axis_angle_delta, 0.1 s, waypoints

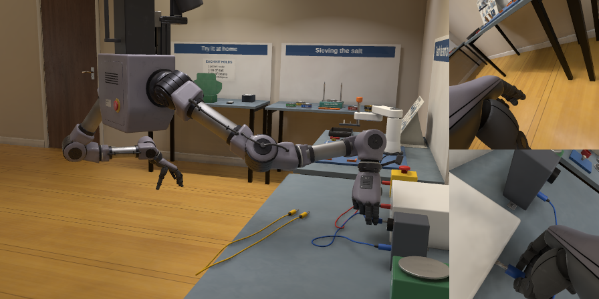R 431 -716 831, 31 16 -94, -75 -56 -34, 8, tips 14 34 124, 21 58 125, 5 55 125, -12 42 56, -28 40 51. L 298 334 688, 0 0 -100, -100 1 0, 96, tips 15 12 123, 26 -105 124, 5 -106 125, -16 -106 122, -40 -102 103. Base. Camera -666 -1586 1301, 54 82 -20, 84 -55 2

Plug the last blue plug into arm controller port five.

right position: 0.7 -0.8 0.2; rotation: -0.58 0.24 0.78 0.2; gripper: 0.0; thumb: 0.3 1.8 -0.7; index: -0.1 -0.9 -0.3; middle: 0.0 -0.9 -0.4; ring: 0.0 -0.1 0.0; little: 0.0 0.0 0.0
left rotation: 0.11 0.03 0.99 0.6
base: 0.0 0.0 0.0
